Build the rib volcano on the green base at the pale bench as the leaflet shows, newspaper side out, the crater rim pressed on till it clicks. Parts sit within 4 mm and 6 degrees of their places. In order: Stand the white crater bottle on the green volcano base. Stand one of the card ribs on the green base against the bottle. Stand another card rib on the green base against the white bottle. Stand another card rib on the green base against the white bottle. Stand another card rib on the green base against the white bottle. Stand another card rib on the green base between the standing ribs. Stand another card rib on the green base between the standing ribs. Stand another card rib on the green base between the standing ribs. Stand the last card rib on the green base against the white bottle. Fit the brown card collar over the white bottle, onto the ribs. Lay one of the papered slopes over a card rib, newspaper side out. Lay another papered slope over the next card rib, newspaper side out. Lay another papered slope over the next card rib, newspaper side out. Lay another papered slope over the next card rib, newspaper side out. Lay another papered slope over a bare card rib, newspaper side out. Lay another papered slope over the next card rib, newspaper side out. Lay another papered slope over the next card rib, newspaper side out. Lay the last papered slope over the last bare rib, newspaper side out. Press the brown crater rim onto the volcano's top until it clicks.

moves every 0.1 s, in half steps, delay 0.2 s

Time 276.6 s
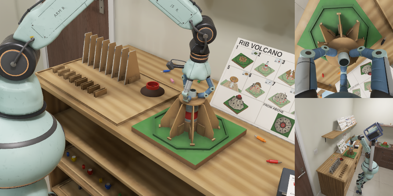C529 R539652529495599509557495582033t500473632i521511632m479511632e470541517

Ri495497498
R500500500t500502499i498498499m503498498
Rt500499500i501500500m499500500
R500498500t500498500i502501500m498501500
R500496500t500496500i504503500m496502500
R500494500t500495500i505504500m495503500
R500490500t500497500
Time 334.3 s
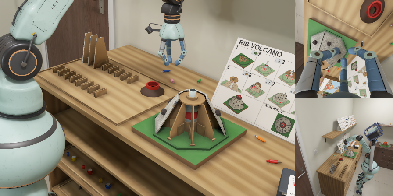C529 R517636575503600491570505571026t500479646i518511646m482510646e451533539

R419500599506452500500
R421500599506452498500
R421500597504454498500
R419500599504454498500
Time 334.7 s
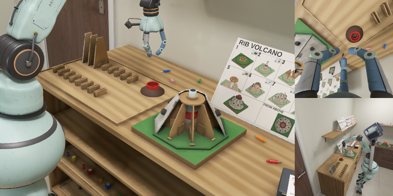C529 R500636597506600496540501592026t500479646i518511646m482510646e443531545

R421500599504452498500
R421500599504452496500
R421500597502454496500
R419500599502452494500
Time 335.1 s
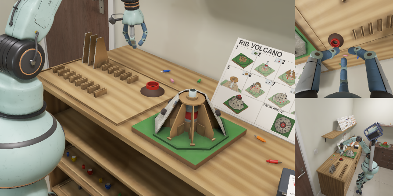C529 R483636619509600501505499600026t500479646i518511646m482510646e436533553

R419502599502452494500
R419502597502452494500
R419504597502452494500
R421506597503454492500
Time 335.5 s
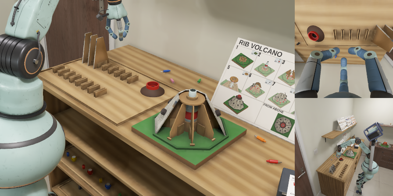C529 R465636641513599506468499595026t500479646i518511646m482510646e430538563

R427508591501458492500
R432510581501460492500
R443514568502466494500
R456520553502474494500
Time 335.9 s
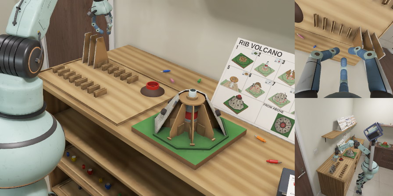C529 R449638662516598510439502579026t500479646i518511646m482510646e423547575

R476528532500486496500
R491532511
R500522502
hold
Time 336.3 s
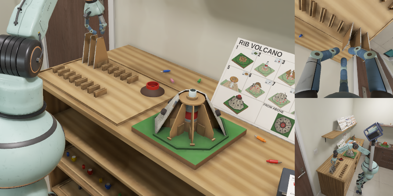C529 R443643669517598512429504571026t500479646i518511646m482510646e420553580

hold
hold
R500500500
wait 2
R500512500t500504500i496497500m503498500
R498526500502500502500
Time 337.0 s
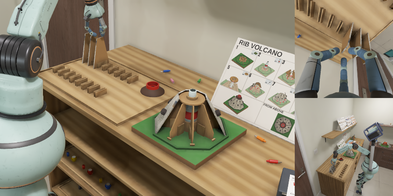C529 R443645669517598513430503571026t500479646i518511646m482510646e420554580

R498530502t500504500m503498500
R500528500t500504500i496498500m504498500
R500520500t500504500i496498500
R500512500t500504500i496498500m504498500
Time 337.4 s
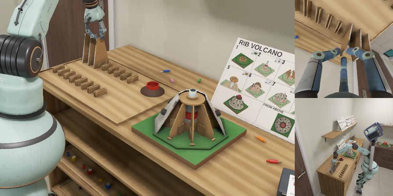C529 R442650669516598513430502571018t500483646i515508646m485508646e420556581

R500506500t500504500i496497500m504498500
Rt500504500i496497500m504498500
Rt500501500i496497500m504498500
R500498500t500499500i495497500m499500500
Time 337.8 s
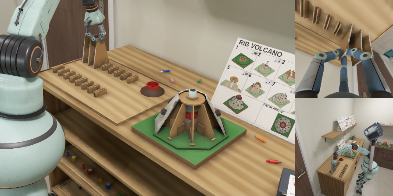C529 R443652669516598513430502571008t500488647i510506647m489506646e420557582

R500484500i494496500m499500500
R500468500t500509496i491494494m509494495
R505452492500504500500t500524486i475485479m527484480
R514444479500510502500t500535474i465479460m538478462
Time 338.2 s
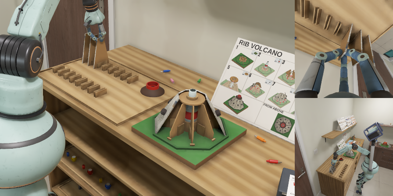C529 R443650669516598513430502571005t500487647i506504648m490506647e420555581

R533446456500526504500t500536471i463477455m538478457
R551454431500540506500i463477454
R566458412499550508500
R571464403499556508500t500534473
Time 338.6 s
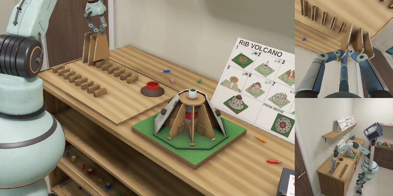C529 R448638662516598511441500580000t500491645i504504646m495504645e423546573

R575468399499560508500
R575470397498562506500
R575472399498560506500
R577472399498560504500
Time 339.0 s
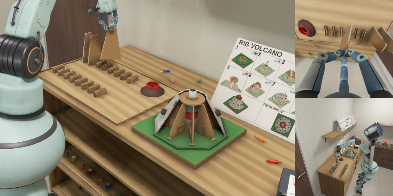C529 R463631641514599506480497598000t500491645i504504646m495504645e428535559

R575472397496560502500
R575472397496562502500
R575472397496562500500
R577472397496560500500
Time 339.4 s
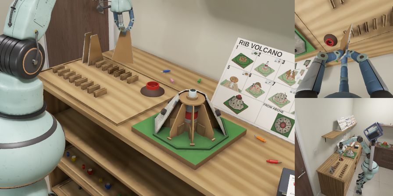C529 R479624618512599498525499597000t500491645i504504646m495504645e433528548

R575472397496560498500
R575472399496560496500
R575472397494560496500
R577470397494560494500
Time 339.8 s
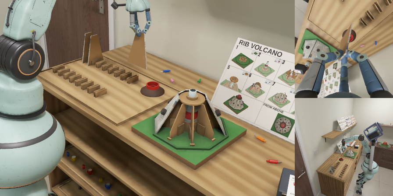C529 R496618595510599491566500575000t500491645i504504646m495504645e436525538

R577472399494560494500
R575472399495560492500
R575472397495560492500
R575472397495558490500
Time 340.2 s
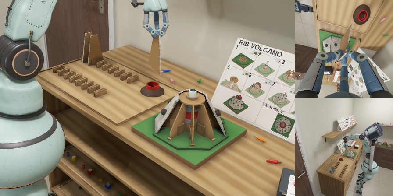C529 R512612572508598484593499537000t500491645i504504646m495504645e441524532

R575472397495558488500
R575472397493560487500
R575476397493560487500
R575486399493558485500
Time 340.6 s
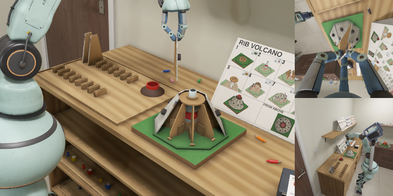C529 R529605549506597478599492493000t500491645i504504646m495504645e448527527

R575508399493556485500
R573534405493554485500
R560570420493546485500
R546598439495534488500
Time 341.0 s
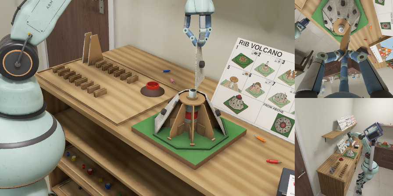C529 R545604526504596471586482452000t500491645i504504646m495504645e461534523

R531608462497522492500
R518610479498512494500
R511598491498504496500
R504582496498502498500
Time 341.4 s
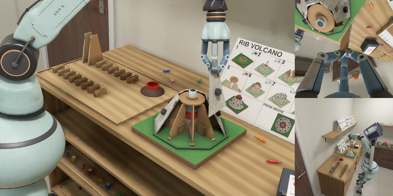C529 R554625514502594467570475433000t500491645i504504646m495504645e470543521

R500564500500500498500
R500544502
R500522500
R500508500
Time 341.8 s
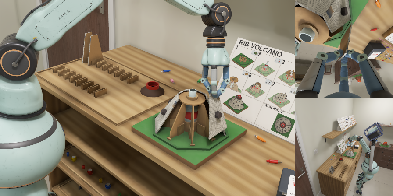C529 R554642513503594466568473432000t500491645i504504646m495504645e474547521

hold
hold
hold
R496506504498500500500
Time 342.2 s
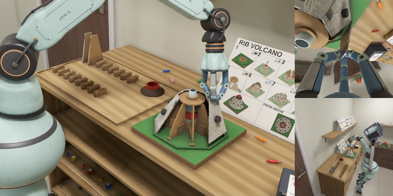C529 R554644513503594466569473432000t500491645i504504646m495504645e474548521

R493514508496502498500
R495520508
R498524504
R500518502
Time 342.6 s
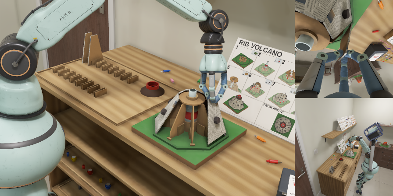C529 R554646514504593465568471432000t500491645i504504646m495504645e475548523

R504510500
R504506500
R502504500
hold
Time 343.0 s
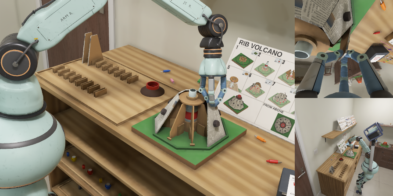C529 R554649514504593465568471432000t500491645i504504646m495504644e476550523

hold
R500502498t500519488i477486481m522487482
Rt500499500i499500500m501500500
R502502496t500498500i502501500m498501500
Rt500496500i503502500m497502500
R498500502504500504500t500490500i511506499m491504500
R493496508509500509500t500488500i511505500m491504501
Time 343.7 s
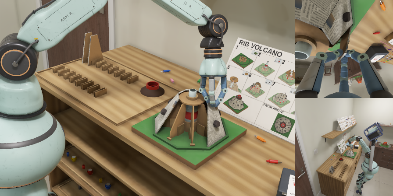C529 R554649514504593465568471432004t500488646i506506647m493506645e476550523

R491496509515500515500t500493500m492504501
R491498507519500521500t500499501m495502501
R494500506521498521500
R494500506521498519500i501500500
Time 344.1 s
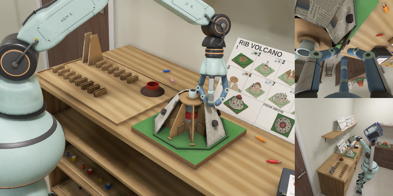C529 R553649516496596473570483430025t500477646i517510646m484510646e478552521

R492502505519500517500i501500500
R494498506513502513500
R498480504507502509500
R496458504504498504500
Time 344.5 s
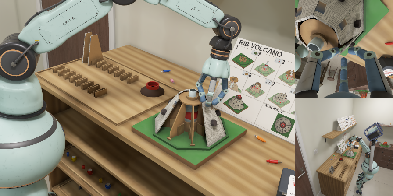C529 R551649517483598487571503430026t500479647i518511646m482510646e481556518

R487444515504490500500
R474440532504482500500
R456448561508468501500
R438462584512454499500
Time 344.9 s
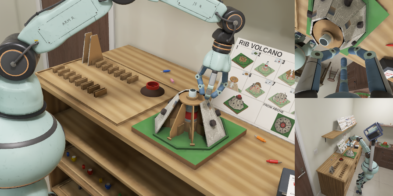C529 R549639520481598489574507433026t500479647i518511646m482510646e477550518

R427474597512446499500
R425482603512444499500
R422488605512442499500
R422494605512440499500
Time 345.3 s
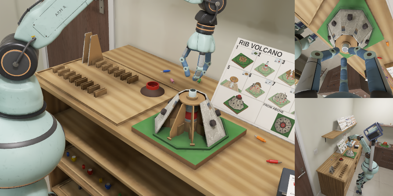C529 R535631539486599491593510464026t500479647i518511646m482510646e463537526

R422498605512440499500
R422500605512442499500
R420502607510440497500
R422502605508442497500
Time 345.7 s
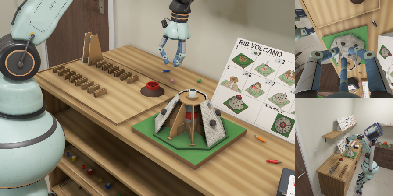C529 R518630562491599495599509510026t500479647i518511646m482510646e451530532

R422504605508442497500
R422506605508440497500
R422506605508440495500
R422506605508440495500
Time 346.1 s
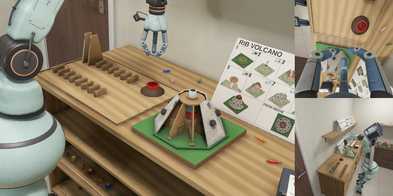C529 R501631586496600498585504553026t500479647i518511646m482510646e443528539

R422504605506442494500
R422504605505442492500
R420506605505440492500
R422506605505442492500
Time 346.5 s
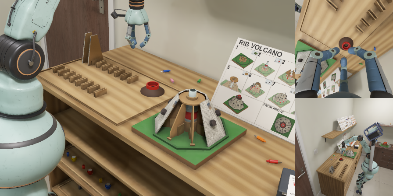C529 R484632609502600502552498585026t500479647i518511646m482510646e436530548

R422506605503442490500
R422508605503440490500
R421508603503442490500
R423508603501442490500
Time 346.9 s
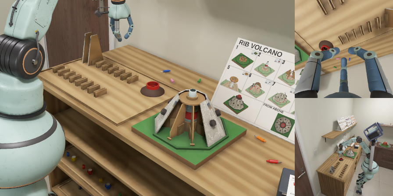C529 R467634633507600505509494599026t500479647i518511646m482510646e430535559

R422510605499440488500
R423512603499442488500
R425514599499446488500
R434514590499450488500
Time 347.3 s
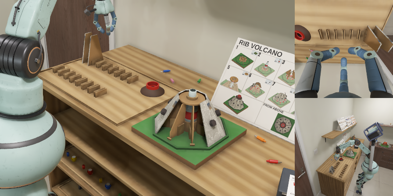C529 R450636656512599509464496593026t500479647i518511646m482510646e423545573

R445518574499458490500
R456522559501468492500
R476530534500482496500
R493534512
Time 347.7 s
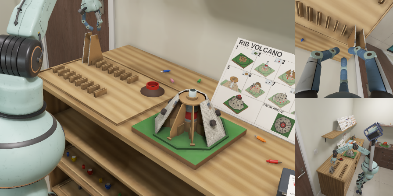C529 R436639674516598511433502574026t500479647i518511646m482510646e416559584

R500522502502498500500
hold
R500500500
hold
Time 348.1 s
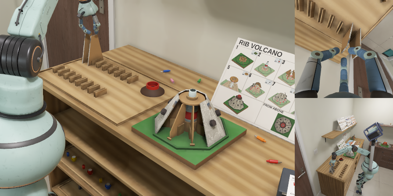C529 R434645677517598513429503570026t500479647i518511646m482510646e416561585

hold
R500514500500502500500t500506500i496498500m504498500
R500526502500502502500
R500530502t500506500i496497500
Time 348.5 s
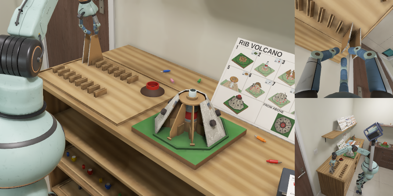C529 R434646677517598513430503571024t500480647i518510647m483510646e416562586

R502526502t500506500i496497500m504498500
R500520500t500505500i496497500m504498500
R500514500t500506500i495498500m504498500
Rt500506500i495498500m504498500
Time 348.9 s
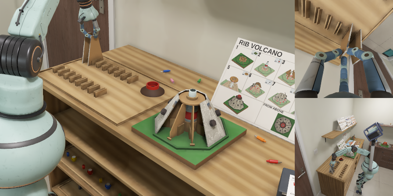C529 R434651678516598513430502571011t500488647i513507647m487507646e416565587

Rt500500499i495497500m500499500
Ri495496499
R500500500t500517491i483489488m517489489
R500486500t500532480i470481471m532481472
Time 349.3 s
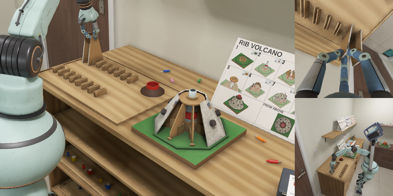C529 R434652678516598513430502571007t500488647i508506648m489507647e416565587

R500468498500502500500t500539469i464477457m538477458
R505452492502506500500i466476458m536476459
R511444483502512502500t500536470i466475459m536476459
R527448458501528508500t500535471i465476457
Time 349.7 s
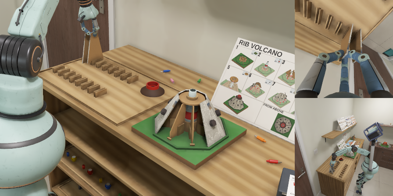C529 R435646677516598513431502573000t500493646i504506645m494506644e416561585

R545454431501544510500
R558460410501558512500
R563464400501566514500
R563468398499568514500
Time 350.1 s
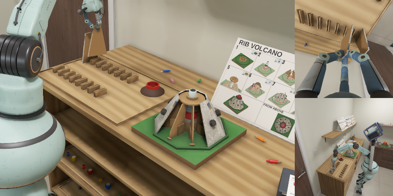C529 R444636663513599510457497590000t500493646i504506645m494506644e421547575

R568472394499570512500
R568474392497572512500
R568472392497572512500
R568472394495572510500
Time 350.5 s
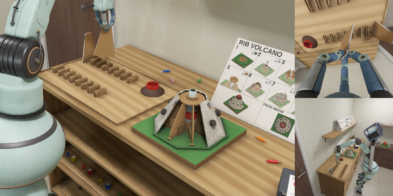C529 R456630643509599506502494600000t500493646i504506645m494506644e426537564

R568474394493570508500
R568474394493570508500
R570474393494572506500
R568474392492570503500
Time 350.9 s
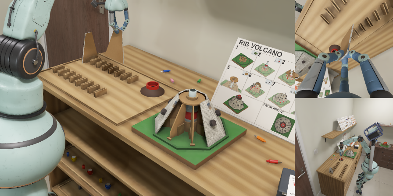C529 R472623616502600499559499580000t500493646i504506645m494506644e431527547

R568474394490572503500
R568472394490572503500
R568474394490570501500
R568474394488570501500
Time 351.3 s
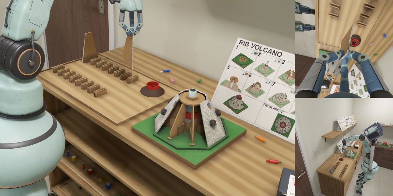C529 R486617593497600494592505538000t500493646i504506645m494506644e434523536

R568474392486572501500
R568474394486570499500
R568474394486570497500
R568474392484570495500
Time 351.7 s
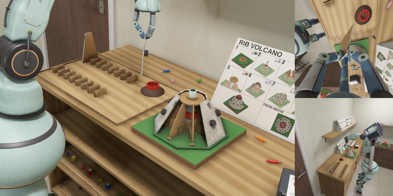C529 R501611569491599488599507484000t500493646i504507645m494506644e438522530

R568474392482570495500
R568474394482568495500
R570474395482568493500
R568480394480568493500
